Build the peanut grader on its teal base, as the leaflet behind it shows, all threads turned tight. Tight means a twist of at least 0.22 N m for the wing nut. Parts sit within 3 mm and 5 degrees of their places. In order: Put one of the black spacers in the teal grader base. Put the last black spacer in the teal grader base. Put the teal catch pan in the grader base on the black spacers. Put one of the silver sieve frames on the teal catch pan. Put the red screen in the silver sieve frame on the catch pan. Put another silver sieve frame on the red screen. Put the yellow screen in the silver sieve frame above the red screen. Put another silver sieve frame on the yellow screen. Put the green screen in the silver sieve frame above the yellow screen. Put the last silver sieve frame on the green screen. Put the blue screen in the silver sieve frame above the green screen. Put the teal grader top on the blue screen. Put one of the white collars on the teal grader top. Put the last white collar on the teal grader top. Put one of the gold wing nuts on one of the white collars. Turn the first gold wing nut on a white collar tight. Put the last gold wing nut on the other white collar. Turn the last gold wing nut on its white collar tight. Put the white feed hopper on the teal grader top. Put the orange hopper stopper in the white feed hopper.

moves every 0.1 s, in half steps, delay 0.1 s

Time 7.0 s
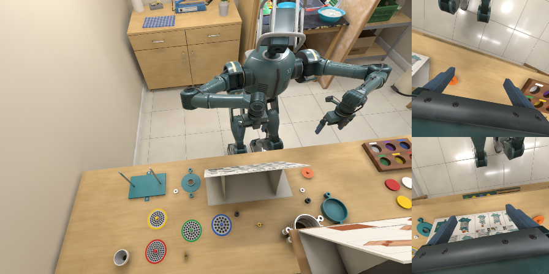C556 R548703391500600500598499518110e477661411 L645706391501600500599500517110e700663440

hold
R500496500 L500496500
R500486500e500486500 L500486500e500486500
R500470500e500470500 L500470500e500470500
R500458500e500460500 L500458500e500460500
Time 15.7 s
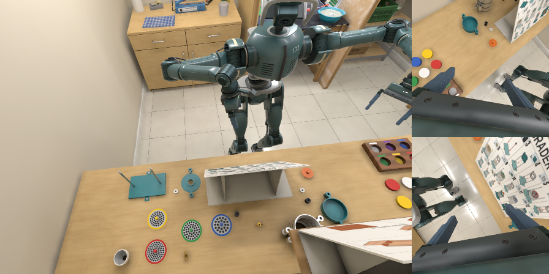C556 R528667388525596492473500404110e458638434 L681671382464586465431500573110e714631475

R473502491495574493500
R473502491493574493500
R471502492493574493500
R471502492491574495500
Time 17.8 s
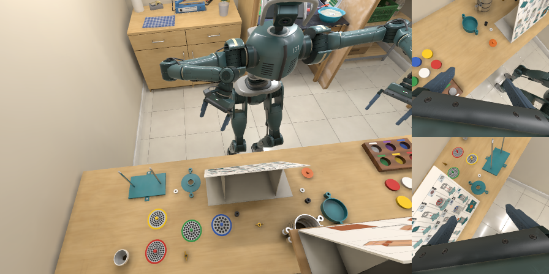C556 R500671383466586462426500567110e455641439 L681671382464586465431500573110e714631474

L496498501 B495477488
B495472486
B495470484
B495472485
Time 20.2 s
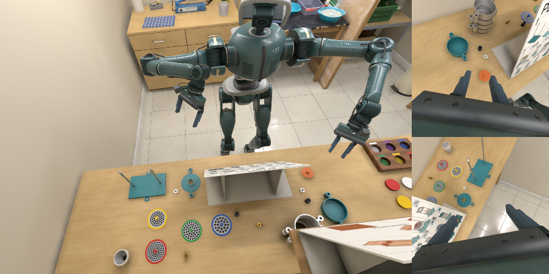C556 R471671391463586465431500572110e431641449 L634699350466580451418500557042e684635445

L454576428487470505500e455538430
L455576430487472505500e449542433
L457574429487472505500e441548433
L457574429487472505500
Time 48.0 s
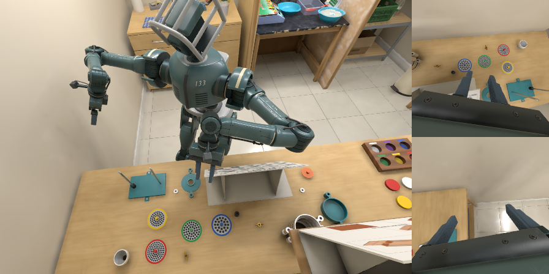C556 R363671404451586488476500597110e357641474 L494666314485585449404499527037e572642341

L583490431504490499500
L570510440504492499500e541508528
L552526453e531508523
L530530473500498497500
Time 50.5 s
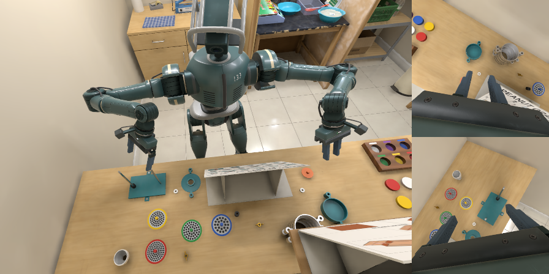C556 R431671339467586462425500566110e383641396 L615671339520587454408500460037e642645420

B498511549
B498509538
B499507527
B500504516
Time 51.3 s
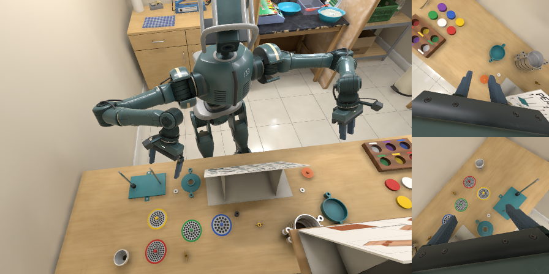C556 R453671330473586457415500553110e399641376 L635670359527587458416500446037e650645447

hold
R495506486500494500460
R485514469498486502460
R476528443498474502460
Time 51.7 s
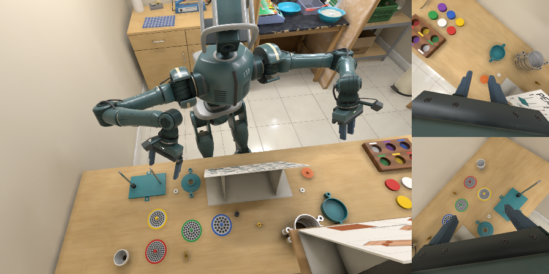C556 R452672327474586456414500550100e399642377 L635670359527587458416500446037e650645447

R471540421496460502460
R472554407494446502460
R482562403492436502464
R502570408490430502500
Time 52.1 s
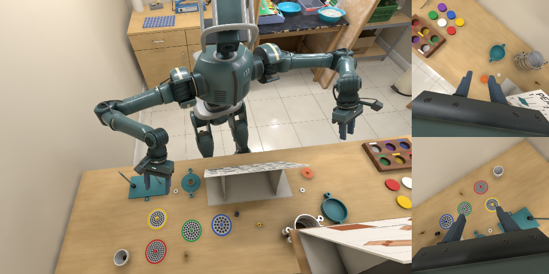C556 R447682310490584447402500519064e395648383 L635670359527587458416500446037e650645447

R523576417490426502500
R551578438490422500500
R576576461490422496500
R595566486492422494500
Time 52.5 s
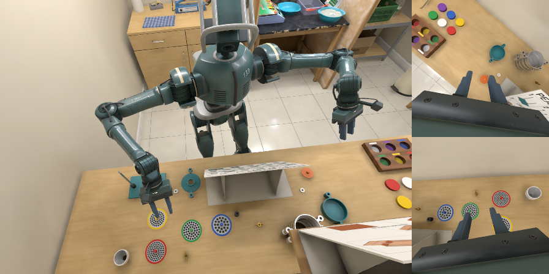C556 R454698294522580445407500463042e395649383 L635670359527587458416500446037e650645447

R604560504492422494500e528492455
R606556514492424494500e534492449
R601554518494426492500e538508442
R603554520496426492500e551526436 Le500504498
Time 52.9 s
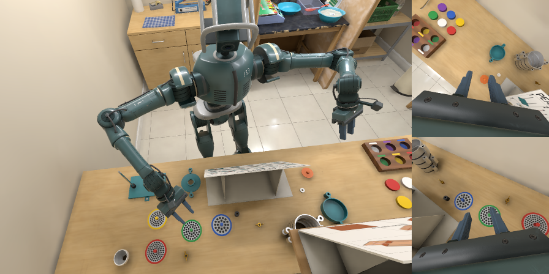C556 R476711295553576462442500419042e401648373 L635671359527587458416500446037e650645447

R605556522496426490500e561536432
R605558524498428490500
R601556522498432492500
R597554522498440492500
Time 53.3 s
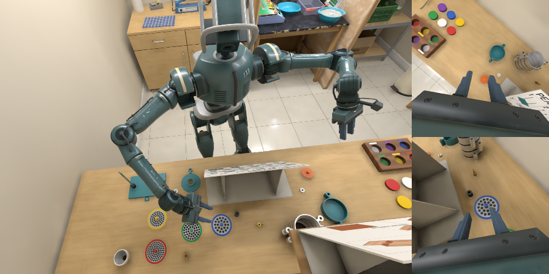C556 R498723299570571495492501400042e414656358 L635670359527587458416500446037e650646447

R587550520500450492500
R567540515500464496500
R554532510500476498500
R546526508500484498500
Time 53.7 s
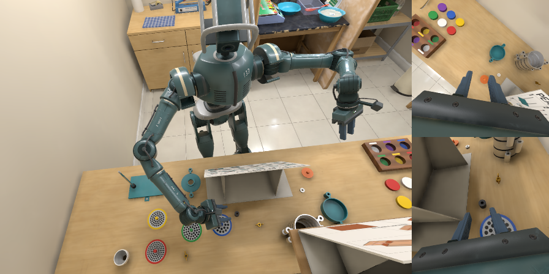C556 R516733302571568520527500404042e434667347 L635670359527587458416500446037e650646447

R544526508500486498500
R528518505500490500500
R510506500
hold
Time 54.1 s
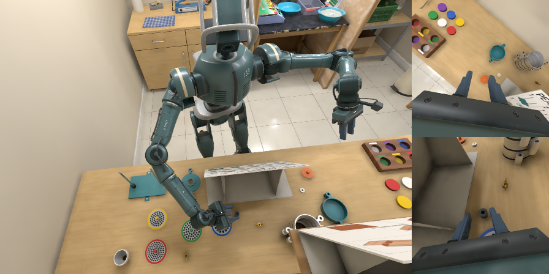C556 R523738304569567526535500406042e444672344 L635671359527587458416500446037e650646447

hold
hold
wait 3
R508504500
R516510499
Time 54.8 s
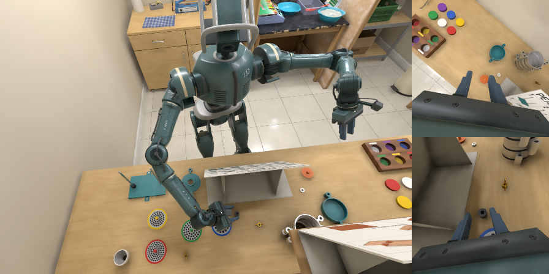C556 R523738303569567526535500406042e444671344 L635670359527587458416500446037e650646447

R516518499
R508524500
R502522502
R500518500
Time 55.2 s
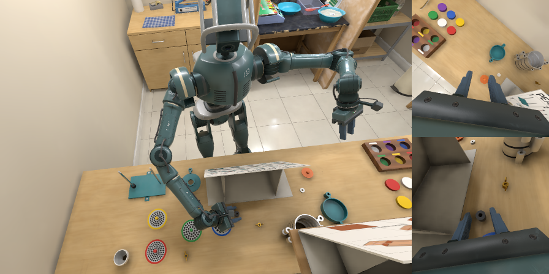C556 R526742304569567526535500406042e448674344 L635670359527587458416500446037e650646447

hold
hold
hold
R500500500500500500460
R500500500500500500460
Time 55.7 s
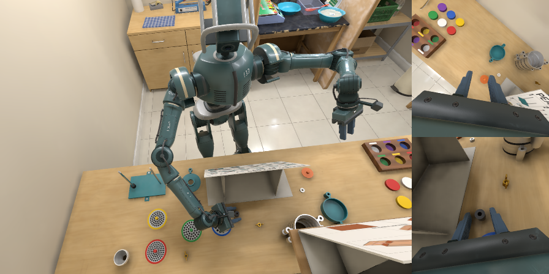C556 R526744303569567526535500406042e449675344 L635670359527587458416500446037e650646447

R500500500500500500460
hold
hold
hold
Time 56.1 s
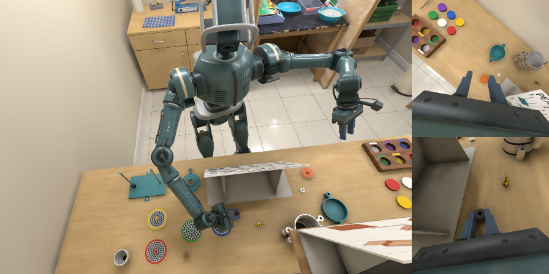C556 R526744303569567526535500406020e449675344 L635670359527587458416500446037e650646447

hold
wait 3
R500484500
R500462500e484472495
R500434498e476458495
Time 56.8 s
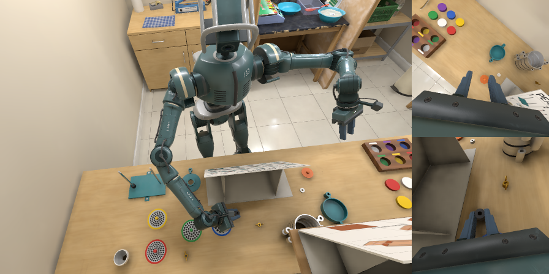C556 R526741303569567526535500406019e448674344 L635670359527587458416500446037e650646447

R500410498e470450497
R500394498e470442497
R500386500e472438497
R500384500e476442501
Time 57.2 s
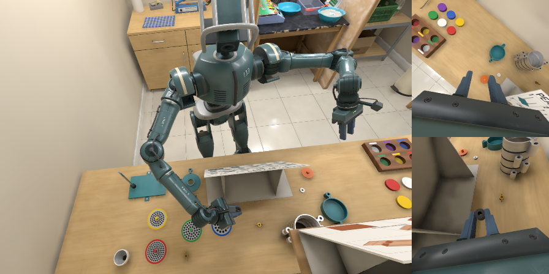C556 R526721303569567526535500406019e442664343 L635671359527587458416500446037e650645447

R500386500e484448501
R500386498500500498500e486448501
R502392498
R500404500
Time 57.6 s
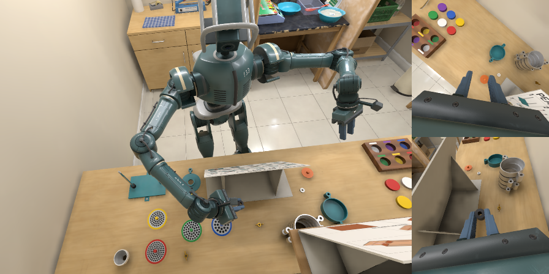C556 R526695303570567526535500406019e438651343 L635671359527587458416500446037e650645447

R500424500
R500446500
R502470498
R500486498
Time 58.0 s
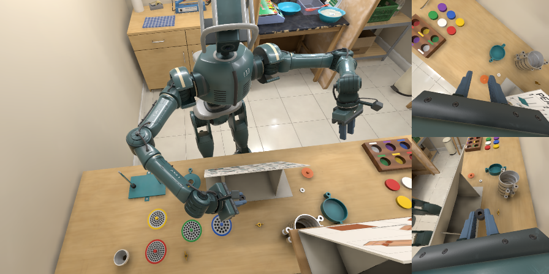C556 R526681304570567526535500406019e437644344 L635670359527587458416500446037e650646447

R500496500
hold
hold
B500500499
B500498494
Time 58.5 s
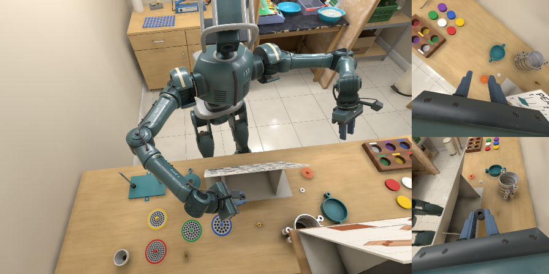C556 R526679303570567526535500406019e437644344 L635670359527587458416500446037e650646447

B500496484
B501493472
B501491461
B501489451
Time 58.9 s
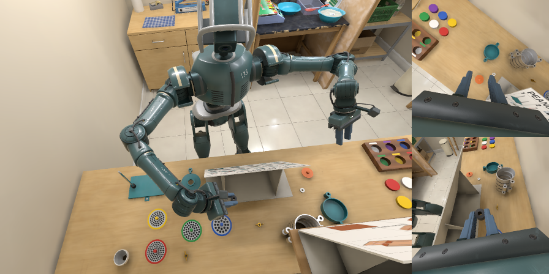C556 R515679302571567522529500404019e431644347 L628670351524587457413500451037e648646440

B501486442
B501484435
B501484430
B501483427
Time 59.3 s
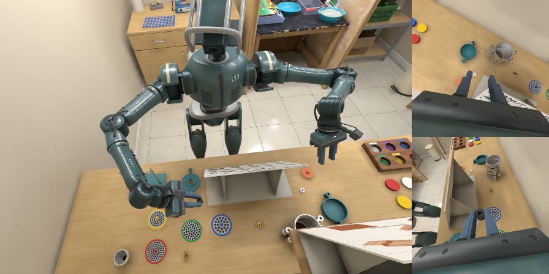C556 R482680302574567508511500401019e410644361 L602671329516587453405500468037e640646414

B501482425
B501482424
B501483424
B501483428
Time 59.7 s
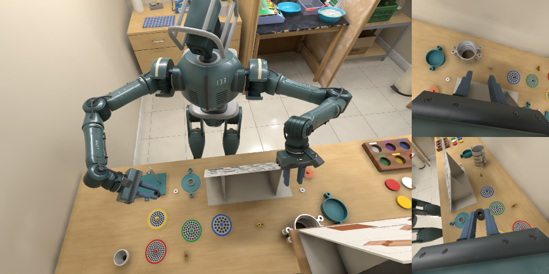C556 R442680311574567491488500401019e385644384 L565671309505587451400500491037e621646384

B501485435
B501486442
B501488450
B501490458
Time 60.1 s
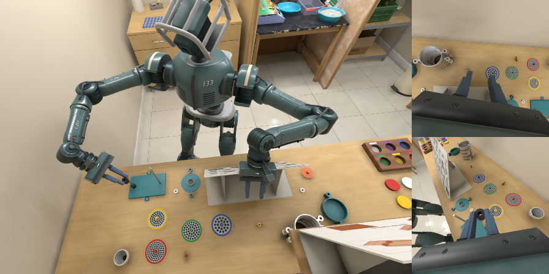C556 R411679325571567476469500405019e369644410 L531670300495587451401500511037e600646361

B501493469
B500496481
B500498492
hold
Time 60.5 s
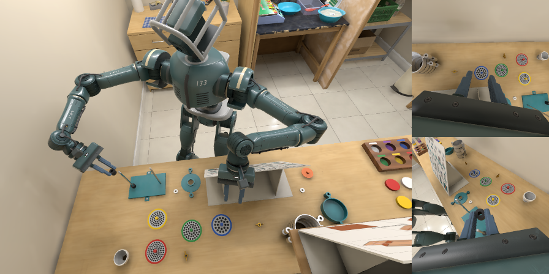C556 R398680333568567471461500408019e363644424 L516670298491587451402500519037e587645351

hold
hold
hold
R511504509
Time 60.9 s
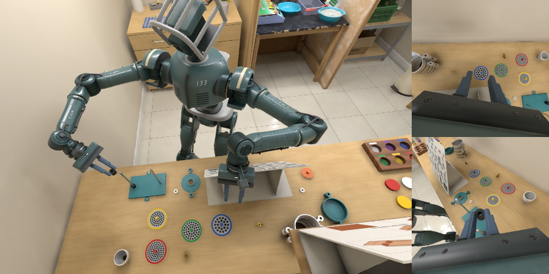C556 R399679333568567471461500408019e362644424 L516670298491587451402500519037e587646351

R527512522
R550522539500502500500
R568528550
R566526548500502500500
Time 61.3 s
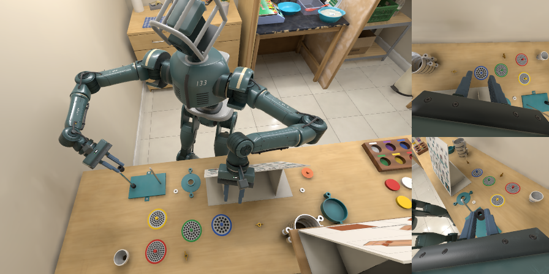C556 R407683339568567470460499408019e360644428 L516670298491587451402500519037e587646351

R557524543
R539516532
R523510520
hold
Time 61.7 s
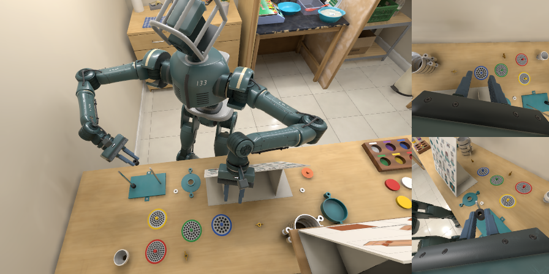C556 R418687348568567470459500409019e358645435 L516670298491587451402500519037e587646351

R503502503
R500500500
R500500500500502500500
hold
hold
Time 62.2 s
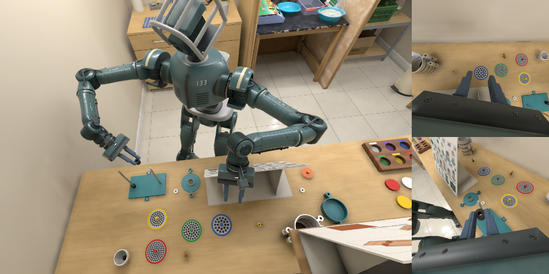C556 R418688349568567469459500409019e358646436 L516670298491587451402500519037e587646351

hold
R525504489e507492478
R551508479e512492463
R558512478e514494461
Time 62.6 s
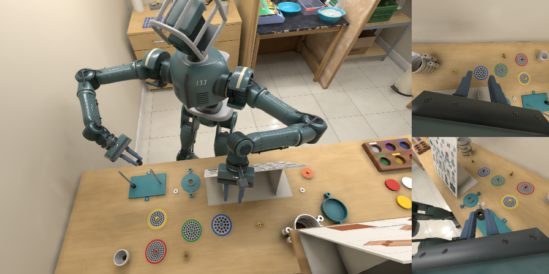C556 R422689347568567469459500409019e358645434 L516670298491587451402500519037e587645351

R549514483
R527514492
R509514498
R500516500
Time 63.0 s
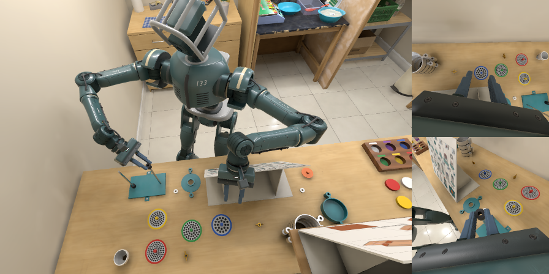C556 R430692344567567469458500409019e361644427 L516670298491587451402500519037e587646351

R499514498
R499508498
R500502500
hold
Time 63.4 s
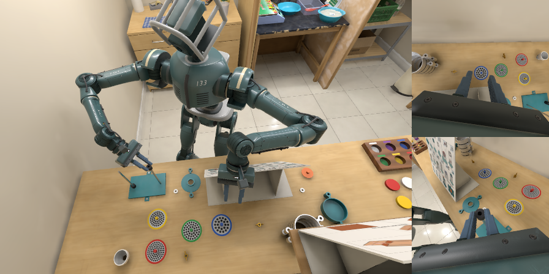C556 R430694344567567469458500409019e361646427 L516670298491587451402500519037e587646351

hold
R500516500
R500534500
R500556500
R500576500
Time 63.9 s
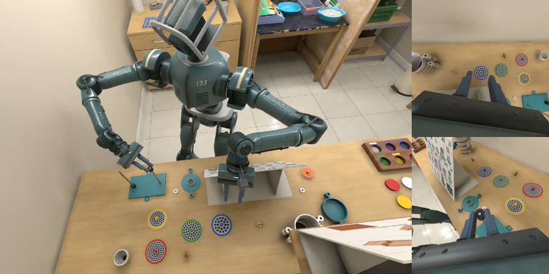C556 R430699344567567469458500409019e361648426 L516670298491587451402500519037e587646351

R500586500
R500588500e508540488
R501584502e508536491
R501584502e509542492
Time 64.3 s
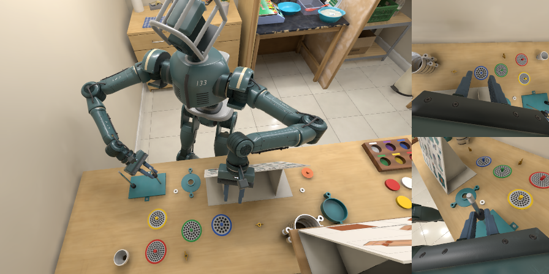C556 R430718344568567469458500409019e362656424 L516670298491587451402500519037e587645351

R501582502e512546489
R501574502e512540492
R501562502500498500500
R501548502
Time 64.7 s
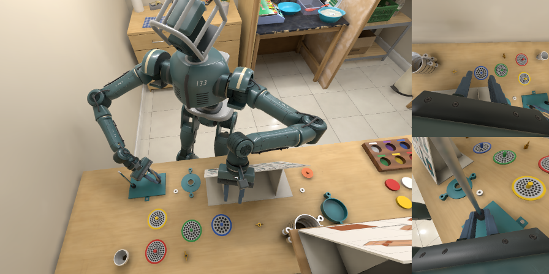C556 R430735344568567469458500409019e364666422 L516670298491587451402500519037e587646351

R501532502
R503520500
R503510500
hold
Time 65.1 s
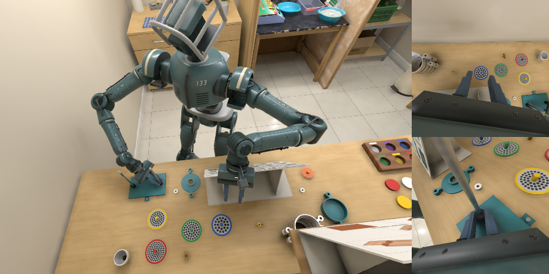C556 R430741344568567469459500409019e366671421 L516670298491587451402500519037e587646351

R501502502
hold
R500500500
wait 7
R500500500500500500517
hold
R503500500
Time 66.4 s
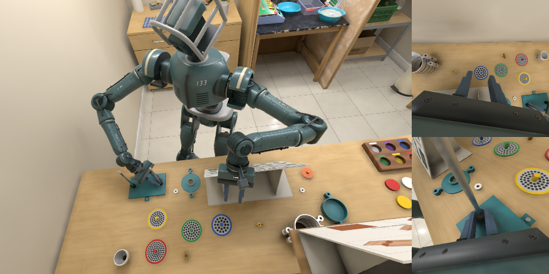C556 R430741344568567469459500409021e366671421 L516670298491587451402500519037e587646351

hold
hold
hold
L500500500500500500490
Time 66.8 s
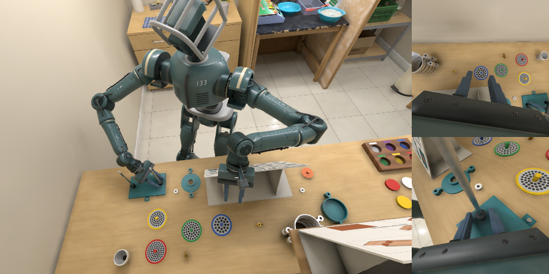C556 R431741344568567469459500409036e367671421 L516670298491587451402500519037e587646351

R491492502501502502500 L511504501500496500500
R478480509501504502500 L525510502502490499500
R458460516500508503500 L552520505504476499500
R438440523502516506500 L580530507507462499500
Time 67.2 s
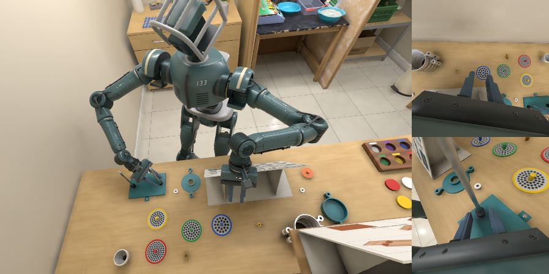C556 R427738345567567468457500410036e365669423 L520672298494587451401500513027e588646352

R423424528505526509500 L603538508508446501500
R417416527505532509500 L611544511510434502500
R416412526508536509500 L613546513513428502500
R415410524509538511500 L608546514513426502500
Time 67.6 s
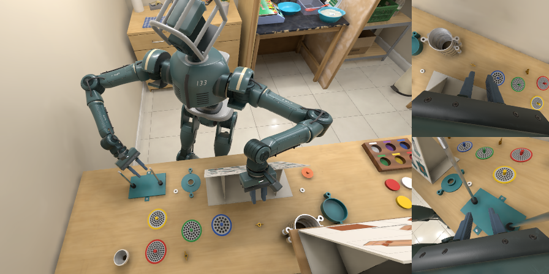C556 R410721351554572458439499421036e357655437 L543681300512591460405500470027e596648360

R415410524511540509500 L601544512511424506500
R413406526511542509500e497450569 L597544513509422508500
R416406526512542508500 L593542514509424508500
R420408525514540507500 L586542513508426509500
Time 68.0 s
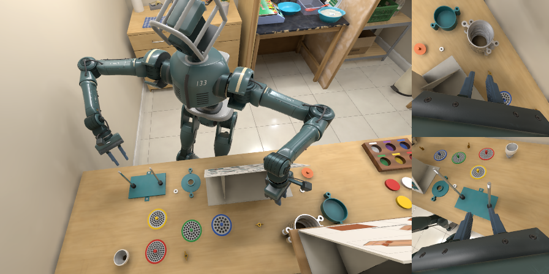C556 R392701357535579449418500443036e355643453 L565691303525595480437500422027e602650367

R419406523512538505500 L584544511505424512500
R420404525512536505500 L584544511502422511500
R429414522510530505500 L581544511502424511500
R441426517508522503500 L579546511499424511500
